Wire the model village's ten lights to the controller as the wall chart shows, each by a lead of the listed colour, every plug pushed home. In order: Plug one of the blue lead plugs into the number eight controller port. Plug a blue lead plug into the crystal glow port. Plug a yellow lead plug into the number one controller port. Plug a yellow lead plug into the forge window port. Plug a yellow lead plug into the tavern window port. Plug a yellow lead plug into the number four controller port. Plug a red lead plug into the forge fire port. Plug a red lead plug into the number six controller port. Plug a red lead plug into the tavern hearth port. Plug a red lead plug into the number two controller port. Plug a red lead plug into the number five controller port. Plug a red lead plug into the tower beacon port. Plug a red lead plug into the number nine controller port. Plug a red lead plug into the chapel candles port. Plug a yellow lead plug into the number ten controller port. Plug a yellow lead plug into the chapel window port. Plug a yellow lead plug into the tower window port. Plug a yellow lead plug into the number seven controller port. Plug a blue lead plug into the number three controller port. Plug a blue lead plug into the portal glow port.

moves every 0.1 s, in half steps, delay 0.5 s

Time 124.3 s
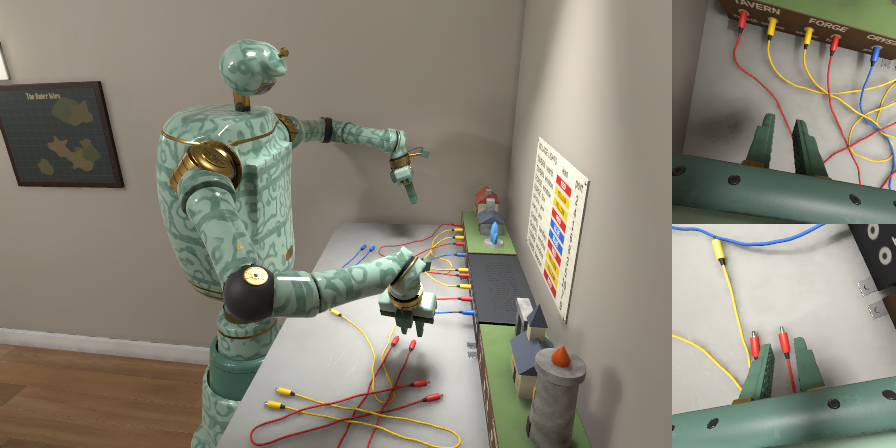C521 R535650462516591539593500462024e461591409 L562622610533594493480500402021e487566659

hold
R500506500
hold
R500506500500500500476
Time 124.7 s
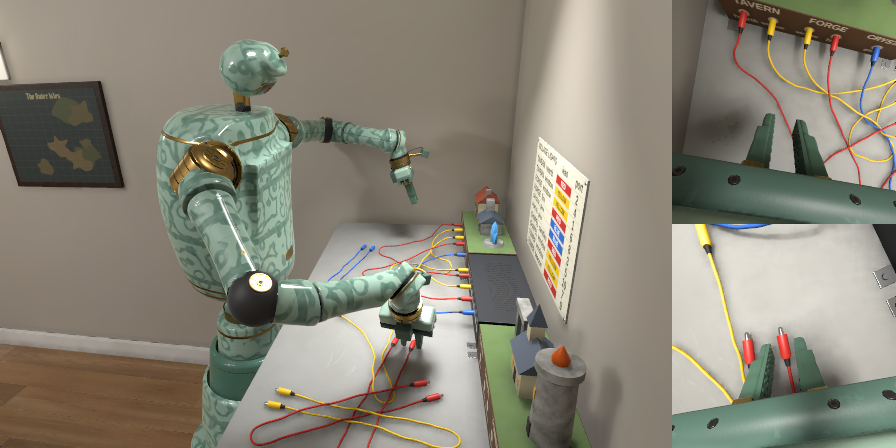C521 R535659463516591539592501461024e462595412 L562622610533594493480500402021e487566659

hold
hold
hold
hold
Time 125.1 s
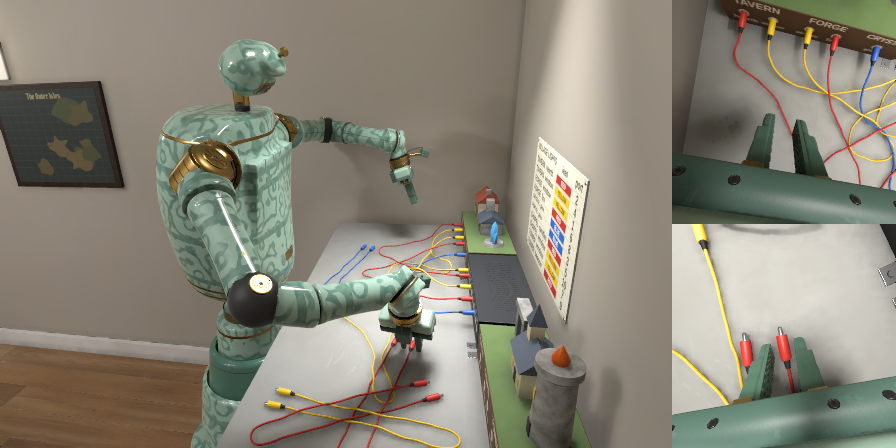C521 R535660463516591539592501461024e462595412 L562622610534594493480500402021e487566659

hold
R499470502
R504436509500506500500
R525428538500532500500
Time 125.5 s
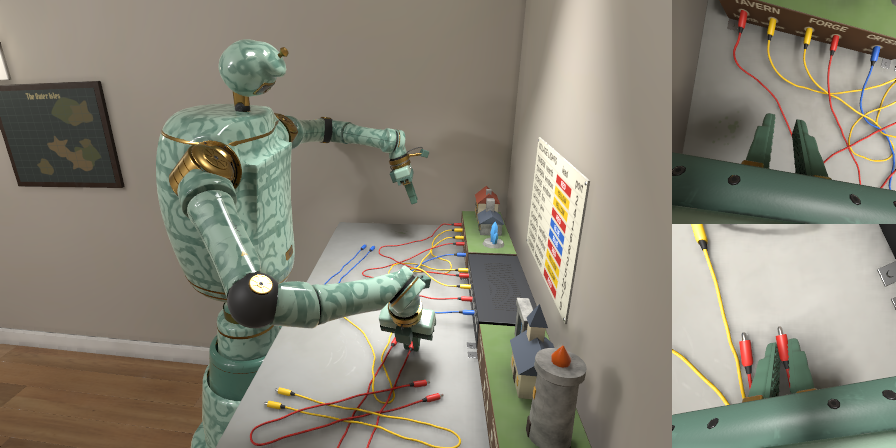C521 R535660463516591539592500461011e462595412 L562622610533594493480500402021e487566659

R543446570500558500500
R555468588500574500500
R558486592501578498500
R559492595501580498500
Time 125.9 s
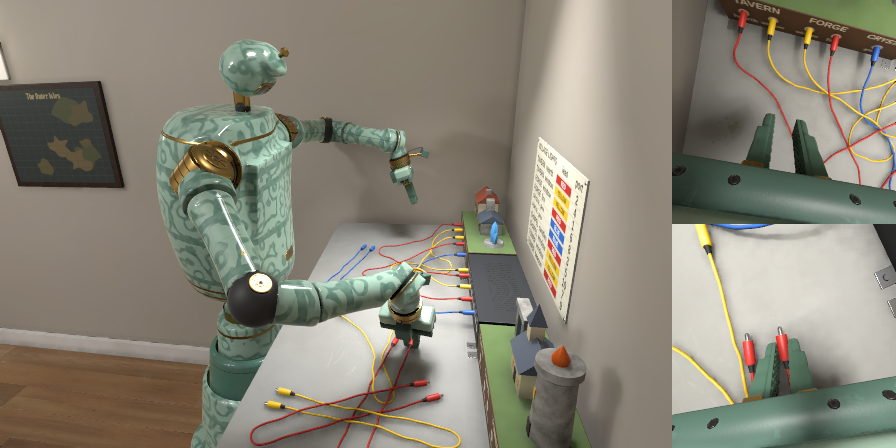C521 R535656463516591539592500461011e462595412 L562622610533594493480500402021e487566660

R559494595501582498500
R559492595501582498500
R560496593500580500500
R561508579498568499500
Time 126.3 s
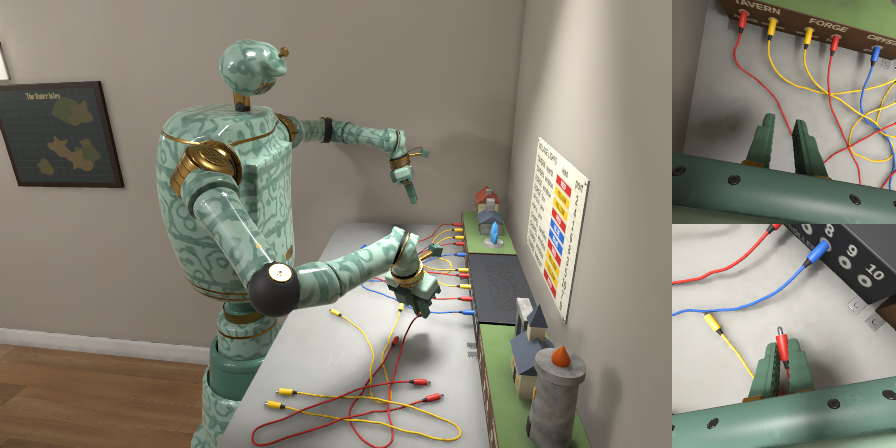C521 R545646478531591528567501425011e470593415 L562622610533594493480500402021e487566660

R561524558499554498500
R552534529501532498500
R538536504
R520524495
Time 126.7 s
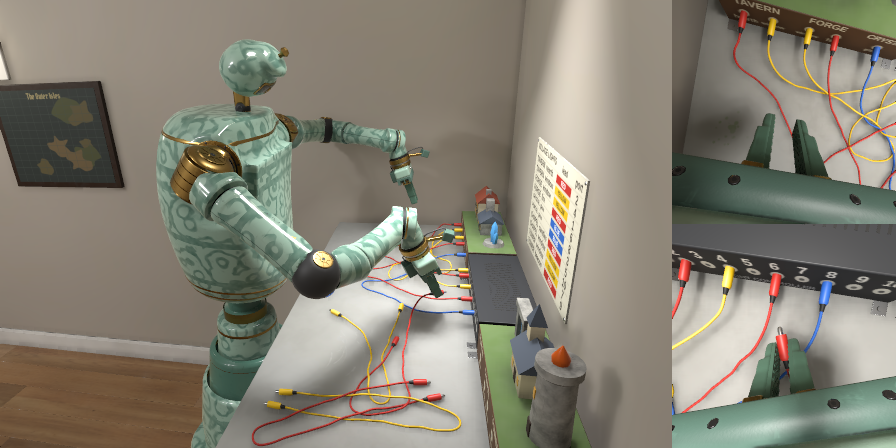C521 R558645498541591506513501401011e486597436 L562622610533594493480500402021e487566659

hold
R499502498
hold
hold
